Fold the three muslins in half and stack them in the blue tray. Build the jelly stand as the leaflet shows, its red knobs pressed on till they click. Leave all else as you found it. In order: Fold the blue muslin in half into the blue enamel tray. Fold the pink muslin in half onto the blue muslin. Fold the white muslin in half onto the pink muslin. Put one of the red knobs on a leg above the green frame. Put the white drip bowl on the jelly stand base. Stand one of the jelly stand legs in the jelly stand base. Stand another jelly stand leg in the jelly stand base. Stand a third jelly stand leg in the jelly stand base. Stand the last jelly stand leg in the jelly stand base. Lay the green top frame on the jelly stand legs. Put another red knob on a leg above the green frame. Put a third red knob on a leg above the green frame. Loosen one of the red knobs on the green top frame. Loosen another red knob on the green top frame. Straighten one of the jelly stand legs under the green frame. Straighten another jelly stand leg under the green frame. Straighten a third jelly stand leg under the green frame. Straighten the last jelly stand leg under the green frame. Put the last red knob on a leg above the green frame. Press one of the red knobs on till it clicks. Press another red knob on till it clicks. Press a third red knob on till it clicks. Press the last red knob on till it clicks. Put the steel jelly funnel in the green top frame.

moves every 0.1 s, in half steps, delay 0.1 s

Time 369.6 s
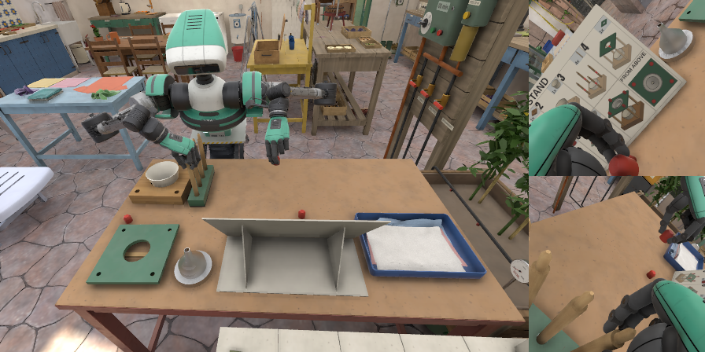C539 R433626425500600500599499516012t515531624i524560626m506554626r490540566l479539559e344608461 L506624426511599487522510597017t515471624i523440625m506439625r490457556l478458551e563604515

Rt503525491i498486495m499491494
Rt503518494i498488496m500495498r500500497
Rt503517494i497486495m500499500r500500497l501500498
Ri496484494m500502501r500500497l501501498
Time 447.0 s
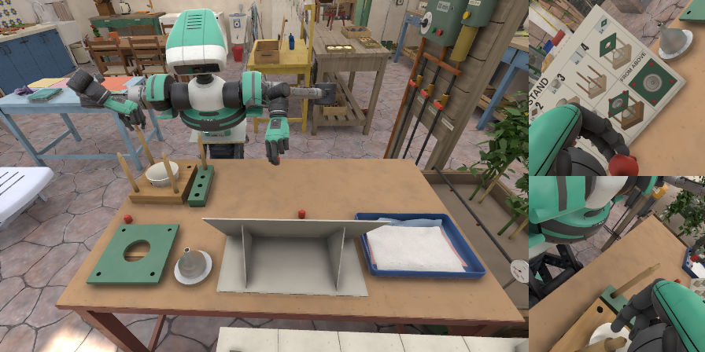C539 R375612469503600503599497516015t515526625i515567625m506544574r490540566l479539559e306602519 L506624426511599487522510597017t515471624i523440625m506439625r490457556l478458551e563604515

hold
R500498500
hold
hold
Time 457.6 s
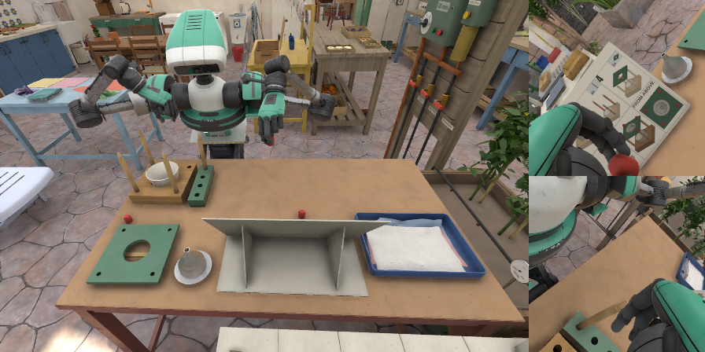C539 R414603465499600500599501516014t515527624i515567625m506543574r490541566l479539560e327601475 L502601424510599486532510594017t516471624i524440625m506439625r490457556l478458551e556610493

R590518489 L495470498500504500500
R574526493 L493470498500504500500
R554530494 L493472498498504501500
R535534495 L495478498
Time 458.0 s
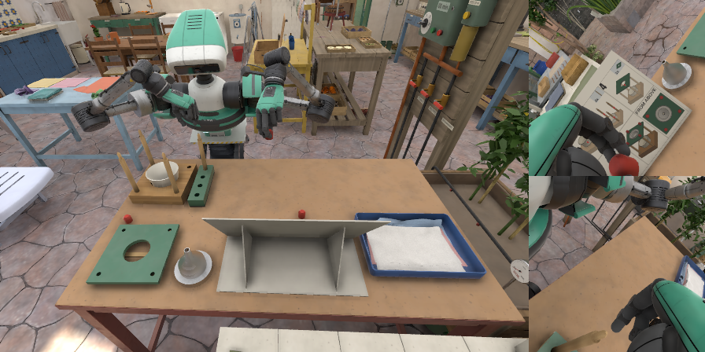C539 R430606463499600500599501516014t515527624i515567625m506543574r490541566l479539560e336600467 L501596423509599486534510593017t516471624i524440625m506439625r490457556l478458551e554609489

R518528497 L497484499
R506516500
hold
hold
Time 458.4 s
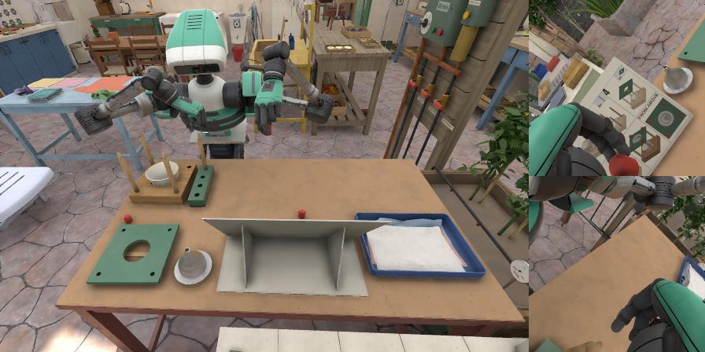C539 R435612463500600500599500516014t515527624i515567625m506543574r490541566l479539560e338602465 L500592423509598485535511593017t516471624i524440625m506439625r490457556l478458551e553608486

hold
R500504500
R500512500
R499520503
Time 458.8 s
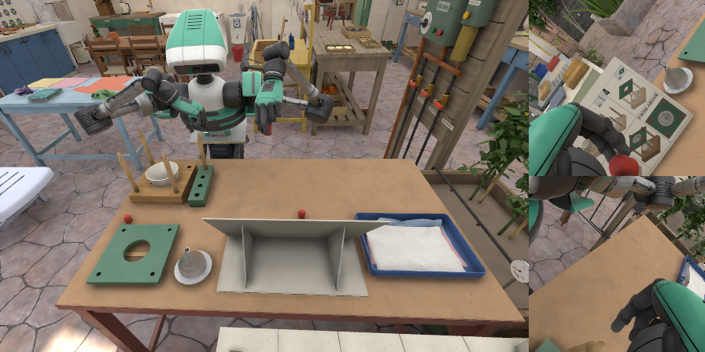C539 R435612463500600500599500516014t515527624i515567625m506543574r490541566l479539560e338602465 L500592423509598485535511593017t516471624i524440625m506439625r490457556l478458551e553608486

R499526503
R499528503
R499528503
R499522503
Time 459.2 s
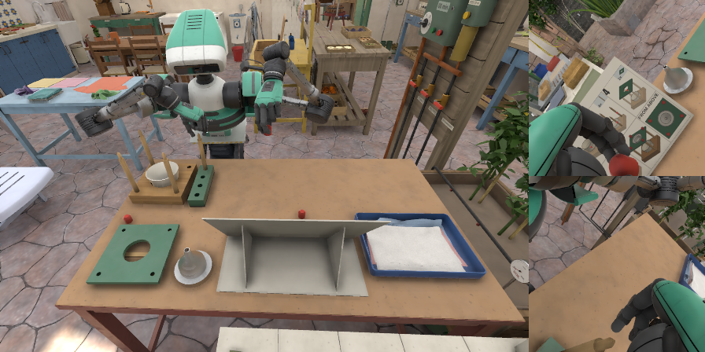C539 R435618463500600500599500516014t515527624i515567625m506543574r490541566l479539560e336606466 L500592423509598485535511593017t516471624i524440625m506439625r490457556l478458551e553608486

R500516500e493500505
R500508500e495496504
Re498498501
hold
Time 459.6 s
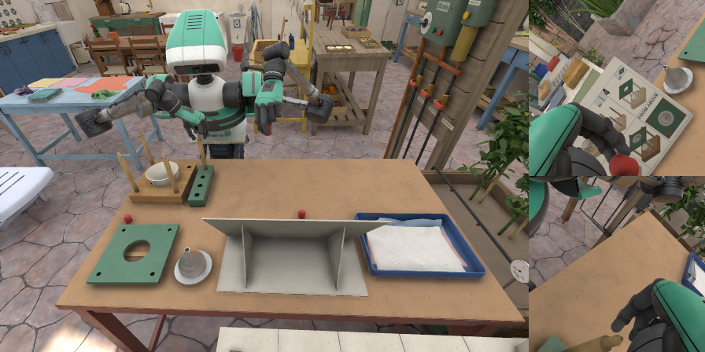C539 R435620463500600500599500516014t515527624i515567625m506543574r490541566l479539560e335606467 L500592423509598485535511593017t516471624i524440625m506439625r490457556l478458551e553608486

R500500500
hold
R500500500t500505500i500496500
R500502500
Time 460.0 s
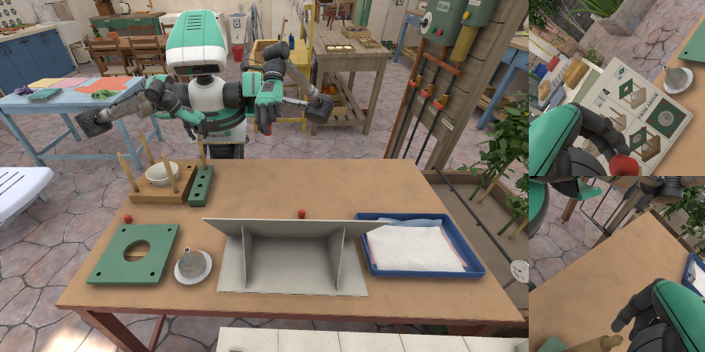C539 R435620463500600500599500516012t515528624i515566625m506543574r490541566l479539560e335606467 L500592423509598485535511593017t516471624i524440625m506439625r490457556l478458551e553608486

Ri500495500
Rt500504500i501495500
Rt500504500i501495500
Rt500504500i501495500
